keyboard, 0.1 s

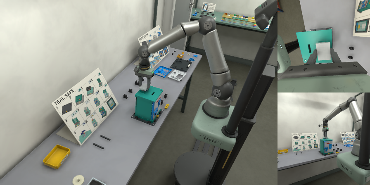R 61 763 1065, 5 99 -10, -88 10 46, 44. Camera 989, 2 61 79, 100 -3 0

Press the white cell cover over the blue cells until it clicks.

> f2 x10
